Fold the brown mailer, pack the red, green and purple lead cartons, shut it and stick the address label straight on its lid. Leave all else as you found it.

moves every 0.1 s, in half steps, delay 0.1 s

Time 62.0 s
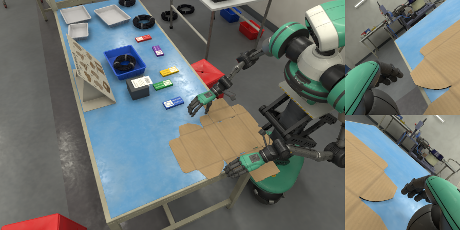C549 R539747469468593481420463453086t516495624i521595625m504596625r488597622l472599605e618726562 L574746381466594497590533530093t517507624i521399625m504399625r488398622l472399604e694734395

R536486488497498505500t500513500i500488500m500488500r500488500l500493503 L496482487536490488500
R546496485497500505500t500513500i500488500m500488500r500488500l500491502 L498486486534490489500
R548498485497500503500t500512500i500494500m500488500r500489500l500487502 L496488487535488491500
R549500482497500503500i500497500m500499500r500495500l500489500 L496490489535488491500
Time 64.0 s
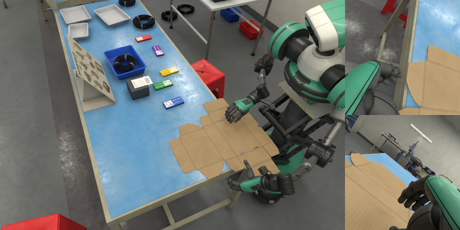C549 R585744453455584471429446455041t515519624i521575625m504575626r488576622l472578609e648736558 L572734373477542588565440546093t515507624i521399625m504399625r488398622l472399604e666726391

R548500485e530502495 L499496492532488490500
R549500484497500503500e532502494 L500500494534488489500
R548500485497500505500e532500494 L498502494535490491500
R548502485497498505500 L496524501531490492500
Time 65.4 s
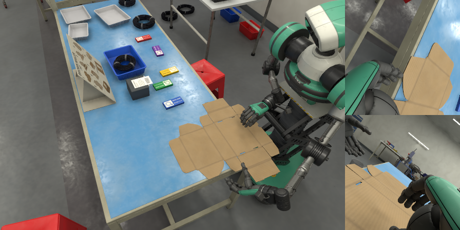C549 R602744447451581468432441456041t515519624i521575625m504575626r488576622l472578609e660736556 L571739373468509594551418525093t515507624i521399625m504399625r488398622l472399604e661725392

hold
hold
R504516505 L503500503
R509534508 L506500506
R511542509 L507500508
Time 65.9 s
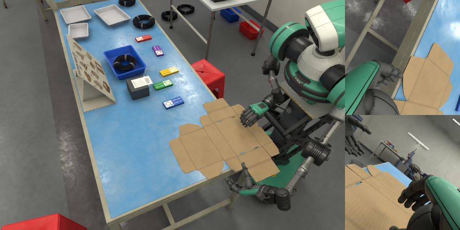C549 R602745447451581468432441456041t515519624i521575625m504575626r488576622l472578609e660736556 L571738373468509594551418525093t515507624i521399625m504399625r488398622l472399604e662725392

R509540510500502500500 L506498506
R506536506 L506500506
R503534503 L504500511
R501522502t499497501 L490500539e507510515
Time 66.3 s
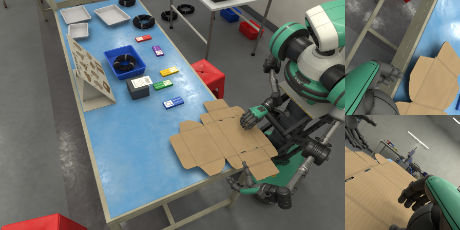C549 R604753449451581468432441457039t515521624i521575625m504575626r488576622l472578609e662734559 L573738375468509594551418525093t515507624i521399625m504399625r488398622l472399604e663727393

Rt499496501 L474498567e512514517
Rt499496500 L466498583e517514513
L466500583e513514515
L466500583e508510512
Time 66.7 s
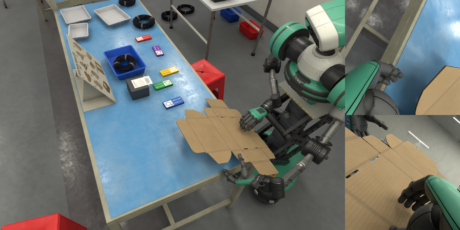C549 R604756449451581468432441456041t515519625i521575625m504575626r488576622l472578609e662734559 L569738386468509594551418525093t515507624i521399625m504399625r488398622l472399604e665729396

R499498498 L468500578e502508514
R502484499t500497500 L481498550e499506511
R501468502t500501500i500497500m500496499r500497500l500497500 L492498520e497502505
R482458504499508503500t500505500i500495500m500494499r500495500l500495500
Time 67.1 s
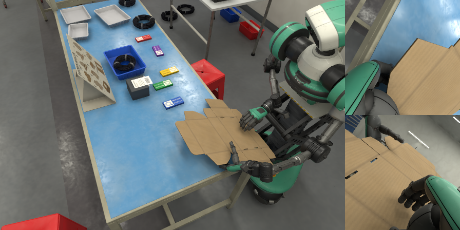C549 R604755449451581468432441457043t515517624i521575625m504575626r488576622l472578609e662734559 L563738401468509594551418525093t515507624i521399625m504399625r488398622l472399604e666731399

R459458505499516504500i500495500r500495500l500495500e494512477
R436480504499522504500t500504500i500495500m500495500r500495500l500495500 L501500497500502500500
R425506503497524505500t500504500i500495500m500496500r500495500l500495500 Li500499500
R441530500497518503500t500504500i500495500m500496500r500495500l500495500
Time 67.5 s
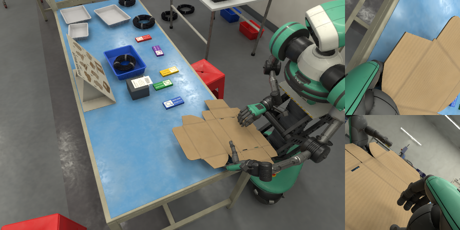C549 R597748450446580473429440463032t515522624i521570625m504569625r488570622l472572609e661736555 L562738401468509594551418525093t515507624i521399625m504399625r488398622l472399604e666731399

R470540497t500504500i500495500m500496500r500495500l500495500
R491544499t500503500i500495500m500496500r500495500l500495500
R494546500t500499501i500495500m500496500r500495500l500495500
R494540500t500495503i500495500m500496500r500495500l500495500 Li500501501l500501500
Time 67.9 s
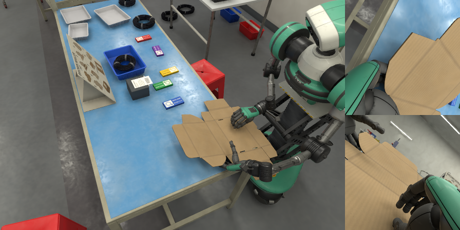C549 R590753450443578475427438470014t515535622i521563626m504563625r488564622l472566609e660738551 L563738401469509595552418525094t515507624i521398625m504399625r488398622l472399604e666731399

Rt499490505i500494500m500496500r500495500l500495500
Rt499488506i500494500m500496500r500495500l501495500 Li500502501
Ri500494499m500495500r500495500l501495500 Ll500498499
R491520499504500499500t499487506i500493499m500495500r500494500l500495500 Ll500497499
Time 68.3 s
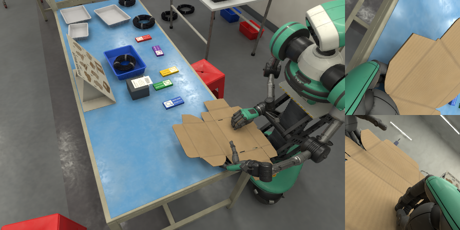C549 R590755450443578475428438471000t516547618i521557626m504559625r488557622l472560609e660737551 L563738401469509595552418525094t515507624i521398625m504399625r488398622l472400604e666731399

Rt499488506m500499500r500495500l500495500 Li500502500
Rt499489506m500501500 L503492503498500507500
Rt499490505i500497499 L516476505496506520500l500503502
Rt499490505 L530464507495510531500l500504502
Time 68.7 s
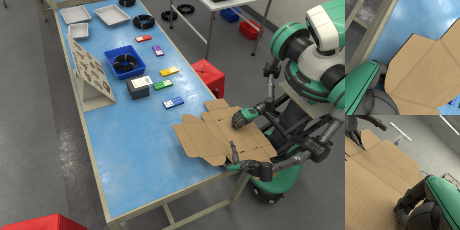C549 R589755450443578475428437470000t516548619i521555626m504557625r488551622l472554609e660737551 L563738401469509595553419525093t515507624i521400626m504399625r488398622l472397603e667731399

Rt499490505 L536462507495514535500
L539466509493514536500l500502501
Rt499491505 L543470509492516534500
L546474512492516534500i500501501
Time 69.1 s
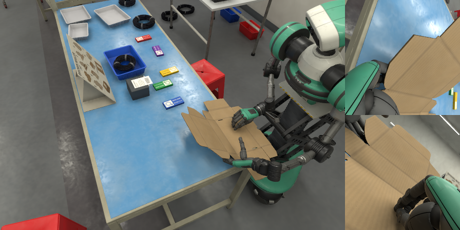C549 R589755450443578475428437470000t516549619i522557627m504558625r488552622l473553609e660737551 L571730403476506597573435522093t515507624i521399625m504399625r488398622l472401605e673734401

Rt499491505 L550478513492516534500
Rt499492505 L554484518493512536500e555512507
L557492521493506536500i500503501e568514516
Rt499492502i499491497m500498499r500499499l500499500 L561498525495502537500m500501500e570516534
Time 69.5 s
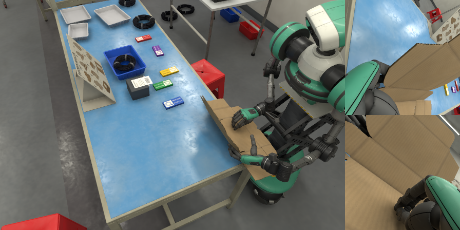C549 R589755450442578475428437470000t516551620i522558627m504558625r488551622l473553609e660737551 L582725406485507599589457517094t515507624i521398625m504398625r488398622l472401605e682737403

Rt499493502i499489497r500498499 L563506526495502537500e573514537
L562514528495502537500i500501500l501501500e577508536
Rr500499500 L562522528495502537500i500499499m500501500r500503501e578502532
L560530529495500535500e574496533
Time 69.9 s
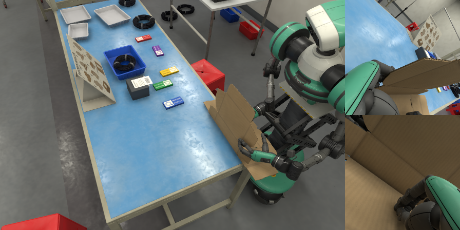C549 R589755450442578475428437470000t516551620i522558627m504558625r487551621l472552609e660738551 L594726410484507598597481517093t515507624i521400626m504398625r487396621l472400605e697740410

L557538528495500531500r500504501l500501500e568492528
L555544526497502528500i500499500e559490527
L552548525497502524500e552490523
L540538521499502517500r500503500l500506503e537492522
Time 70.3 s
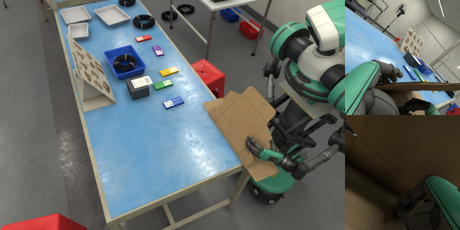C549 R589755450442578475428437470000t516551620i522557627m504557625r487551622l472552609e660737551 L606732416482508598598507518093t515507624i521399625m504399625r487397622l473398603e712738416

L521522512l501507504e516496512
Ll501509504
L499504503501502497500l501510504
Ll500509504
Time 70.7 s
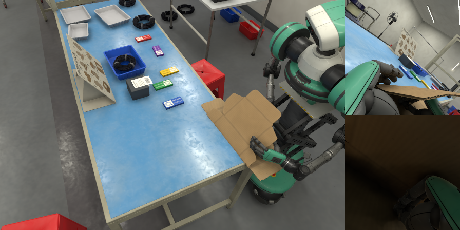C549 R589756450442578476428437470000t516551620i522557627m504557625r487551622l472552609e660737551 L613737419481507598597518517093t515507624i521399625m504399625r488399621l473398603e716737419

Ll499507503
L484490497501502491500l500508503
L455466485505502475500r499501501l500510504
L431450474507502464500r499500500
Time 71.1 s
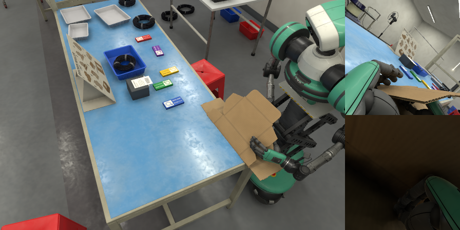C549 R589756450442578476428437470000t516551620i522557627m504557625r487551622l472552609e660737551 L612737418481507598597517518093t515507624i521399625m504399625r488400621l473401605e716737418

L423452470508502460500r500498500l500506502
L427462469508500460500
L429472470508500460500
L429482470508498460500
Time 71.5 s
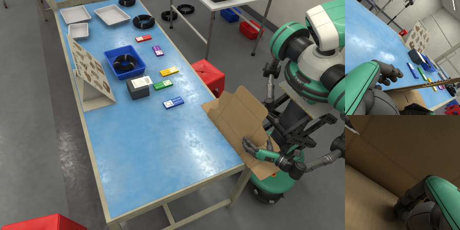C549 R589756450442578476428437470000t516551620i522557627m504557625r487551622l472552609e660738551 L599728413484507598598491516093t515507624i521399625m504399625r487399622l473409608e706736403

L429492470508498460500
L436500464506498460500l501500500
L443506453507498462500l500493498
R497510499 L462510435506494467500l499490497
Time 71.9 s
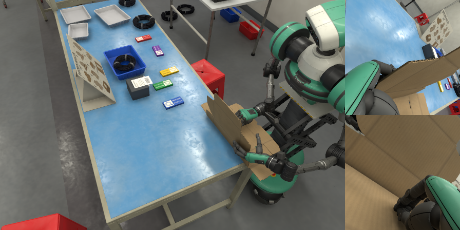C549 R589756450442578476428437470000t516551620i522557627m504557625r487551622l472552609e660738551 L585725407486506599592463515093t515507624i521399625m504399625r487398622l473410608e693732391

R497494499 L491510413504492473500l498491497
R497478499l500501500 L512510395502490480500
R500466500t500497501i498491497m500499500e494502500 L521510388501490485500
R503466501t501502499i499492497m500498500 L520506412501492489500
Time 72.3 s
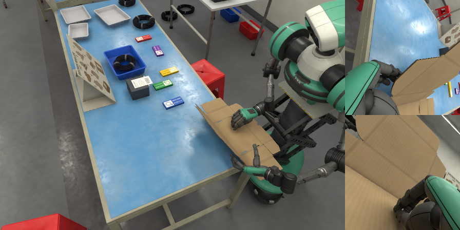C549 R588754450443579476427438470000t515546622i522554626m504556624r487550621l472552609e660738550 L582727390483505598582445518093t515507624i521399625m504399625r487398622l472400605e687727382

Rt501504499 L510502455
R500494500t502505499i499492497
Rt502506498i499492497m500499499r500499500 L498500501500500500500
Rt502507497i499491496m500498499
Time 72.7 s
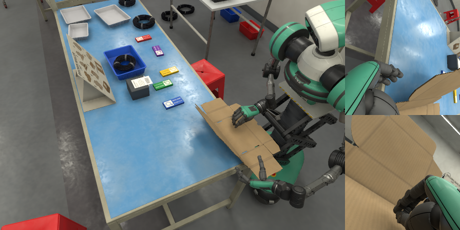C549 R589749450443579476427439469000t514546622i522553626m504555625r487550621l472553609e659738550 L584728378479506598578441520093t515507624i521399625m504399625r487398622l472400605e687724379

Rt501501500i499494498m500499500r501500500
Rt501497501i499496499m500501501r500501500
hold
R502502499t501498500 L501502502
hold
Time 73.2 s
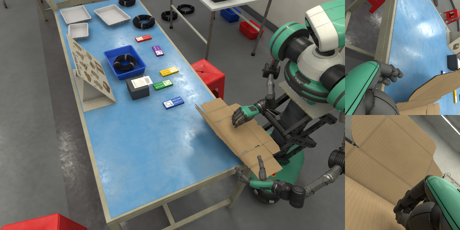C549 R588749450443579476427438469000t514545623i521553626m504555625r488550621l472553609e659738550 L584728378479506598578441520093t515507624i521399625m504399625r487398622l472400605e687724379

Rt501499500 L501502502
hold
Ri500497499
L500498500
R500488500e500490500 L500486500e497490503
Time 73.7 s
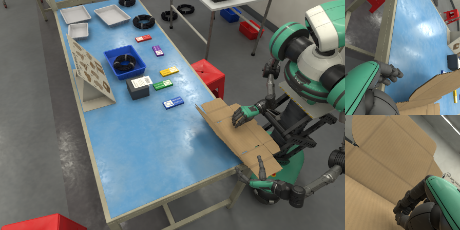C549 R589750450443579476427438469000t514543622i522552626m504556625r488550621l472553609e659738550 L584728378479506598578441520093t515507624i521399625m504399625r487398622l472400605e687724379

R500470500e500474500 L500468500e496474508
R500456500499500503500e502460499 L500454500e493458511
R501458502e502454499 L503458501e494454513
R501470502499500498500e502462499 L503472501e494462513
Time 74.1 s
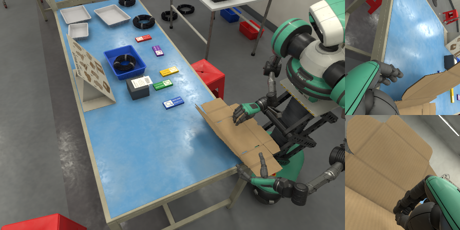C549 R589743450442578476428437470000t514543622i522552626m504556625r488550621l472553609e659734550 L584721378479505598578441520093t515507624i521399625m504399625r487398622l472400605e686719380

R500488500e500478500 L500490500e495480510
L497504499
hold
hold
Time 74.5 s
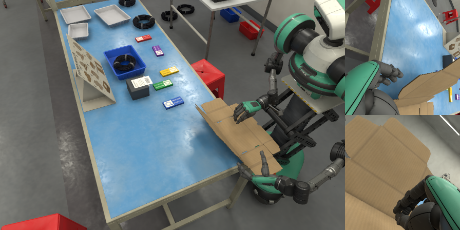C549 R589741450443579476427438470000t514543622i522552626m504556625r487550621l472553609e660728550 L584719378479505598578441520093t515507624i521399625m504399625r487398622l472400605e685714382

hold
hold
B493500500
B480499500
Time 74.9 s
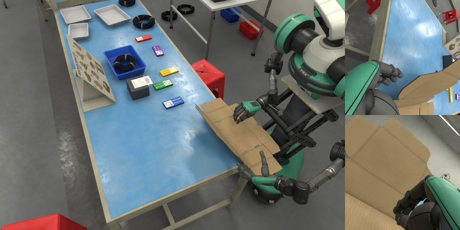C549 R589740450443579476427438470000t514543622i522552626m504556625r487550621l472553609e659728550 L584719378479506598578441520093t515507624i521399625m504399625r487398622l472400605e685714382

L505496503 B464499500
R510494505 B451499500
Ri499497499 B444500500
B445500500
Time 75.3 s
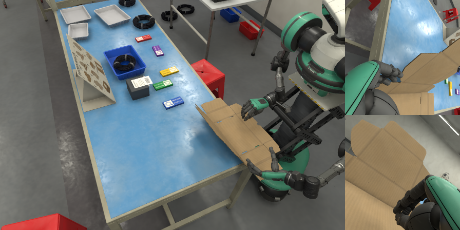C549 R603741456443579476427438470000t514543622i522552626m504556625r487550621l472553609e671728555 L599719385479506598578441520093t515507624i521399625m504399625r487398622l472400605e697714387

B453500499
B465499499
B481500500
hold
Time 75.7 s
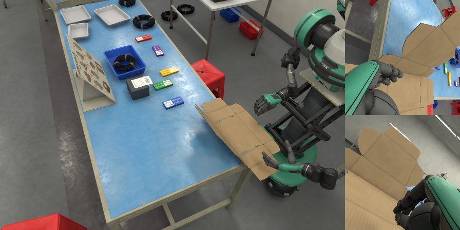C549 R620740464443578476428438470000t514543622i521552626m504556625r487550621l472553609e690728563 L616719392479506598579441520093t515507624i521399625m504399625r487398622l472400605e715714395

hold
hold
hold
hold
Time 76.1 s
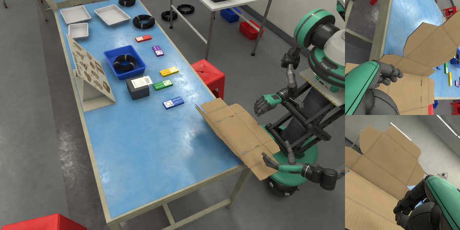C549 R620741463443579476427438470000t514543622i521552626m504556625r487550621l472553609e691728564 L615720392479505598578441520093t515507624i521399625m504399625r487398622l472400605e716714395

hold
hold
R475504489506494492500 L502502499490506509500t500498500i500501500m500501500r500501500l500501501
R455506479512486484500t501496501i500502500m500504500r500505501l499504501 L508500499480510521500t500494500i500505500m500505500r500505500l500504502
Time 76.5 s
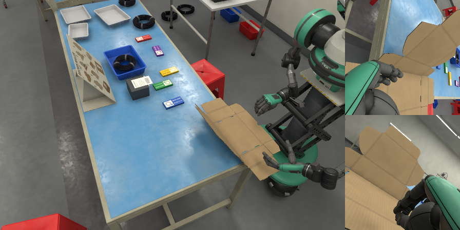C549 R620741463444579476427439469000t514543623i521552626m504556625r487550621l472553609e691728564 L615719392480506598579442520093t515507624i521399625m504399625r487398622l472400605e716714396

R443504472514482479500t501482502i501516501m500514501r499518502l498515502 L510500499475512527500m500505500
R445506472514482479500t501470502i500527500m500522500r500529501l499525501 L511502501477514526500t500495500i500504500m500505500r500505500
R445504472514484479500t500473501i500526499r501522500l501526499 L509502501476514524500t499498500i500499500m500501500r500504500l500502501
R445506474515484481500i499517499m500514500r501512499 L509502501474514525500t500492500i500503500m500503500
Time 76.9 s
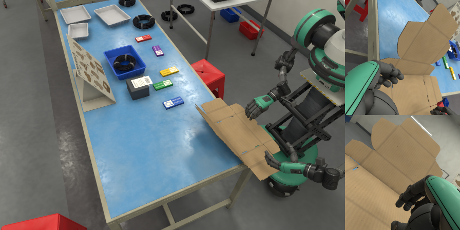C549 R609743458459588479424453455035t515522625i522571627m504573626r487572623l471572611e679730558 L618720392487519597590461520081t515501624i521404626m504405625r488404622l472404606e717714396

R445504474515482481500r500508499l502509498 L511500501475512527500t500499500i500502500m500502500
R447506473514482479500 L511502501477512526500t500496500
R445504474514484479500r500504499 L511502501476514524500t500503500i500501500
R445506472512484479500e423474462 L511502503474514525500
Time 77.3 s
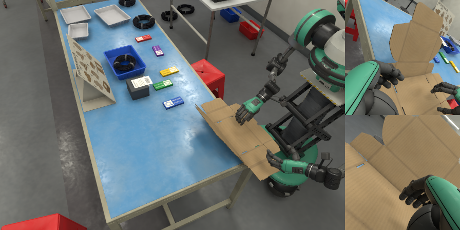C549 R598745452474596485424471441056t515511625i521583626m504582626r487583622l473585609e664728550 L620721392490534594597482517075t515497624i521406626m504406625r488406622l472405607e718715396

R446506471512482479500 L511502503475514527500
R447506473512482479500 L511502503477512526500
R453504477513480481500 L511500503477512526500
R461504483510478486500 L513500502476514524500
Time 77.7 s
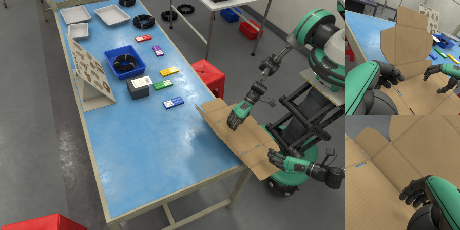C549 R587746447490599493430488430057t515511625i521583626m504582626r488584621l473586609e649722542 L622722392491548587600503509077t515499624i521407626m504406625r488406622l472405607e719716397

R477502493506476492500 L513502502476514524500
R486500502503472497500 L513502502476514524500
R492498507502470499500 L511502503475514527500
R496498508502470499500 L511502503475514527500
